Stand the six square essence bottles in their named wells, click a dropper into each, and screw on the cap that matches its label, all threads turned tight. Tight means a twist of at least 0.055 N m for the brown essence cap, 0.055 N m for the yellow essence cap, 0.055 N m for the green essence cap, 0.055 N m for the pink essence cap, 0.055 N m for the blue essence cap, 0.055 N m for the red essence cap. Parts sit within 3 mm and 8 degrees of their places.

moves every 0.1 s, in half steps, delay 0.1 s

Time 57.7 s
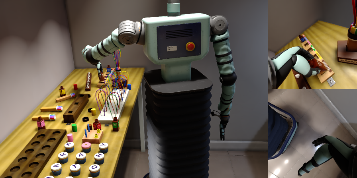C522 R627758660487570430516572568080t513490603i518589604m503590605e624648639 L429669750519596481485483402025t512480604i517444605m503442605e433612666

hold
hold
L501496496
L500496493
hold
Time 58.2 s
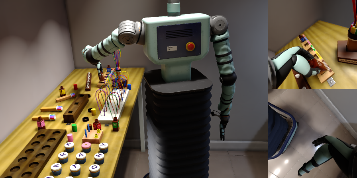C522 R627758660487570429516572568080t513490603i518589604m503590605e624648639 L429669749519596481486483402025t512480604i517444605m503442605e433612666

hold
hold
L500502500504496498500
L500510500505490496500
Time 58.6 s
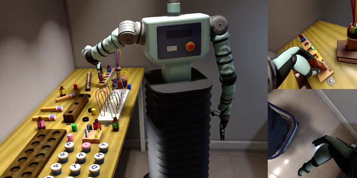C522 R627758660487570429516572568080t513490603i518589604m503590605e624648639 L429669749520596481486484402025t512480604i517444605m503442605e432612665

L499510502
L498506503
L497504505502500501500
L498506503505500503500
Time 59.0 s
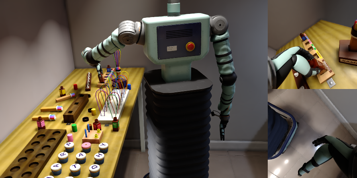C522 R627758660487570429516572568080t513490603i518589604m503590605e624648639 L428672750522596484490486402025t512480604i517444605m503442605e434613666

L504506498511500512500
L509506489517498518500
L513506487520500520500
L513510487520500520500
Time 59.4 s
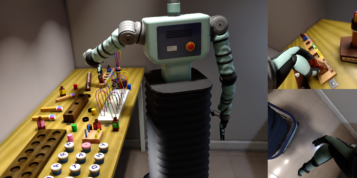C522 R627758660487570429516572568080t513490603i518589604m503590605e624648639 L429674749512599493491494401024t512481604i517444605m503443605e432617658

L512512489514500514500
L510512492509500508500
L505506496
L502500497502502501500
